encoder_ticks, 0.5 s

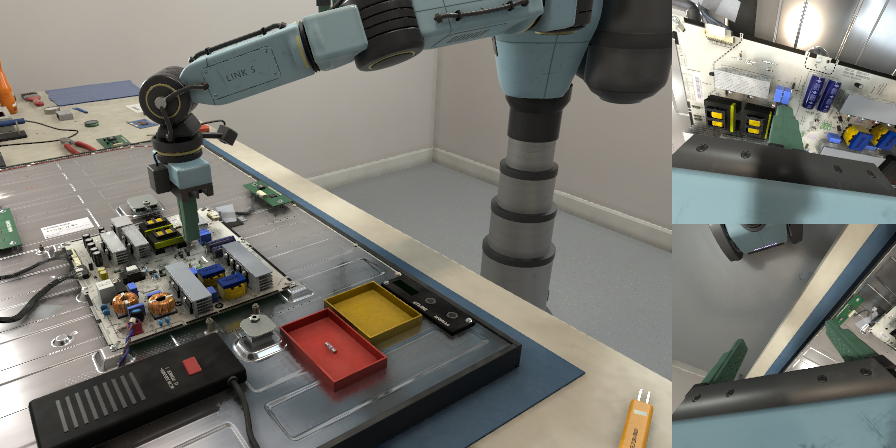R joints 105 -1 -85 76 -76 98 -101, 414 81 1103, 0 0 -100, 0 100 0, 110. L joints 88 44 -115 38 112 -72 36, 550 517 873, 1 -1 -100, -71 70 -1, 0. Torso joints 282. Camera 170 1226 1245, 19 -88 -43, -98 -20 -3
3242,2034,1077,2917,1179,3158,901,110,3049,2552,735,2478,3317,1225,2455,0,282

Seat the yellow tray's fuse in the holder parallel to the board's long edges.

3241,2033,1077,2915,1178,3158,899,110,3026,2541,743,2455,3321,1234,2445,0,282
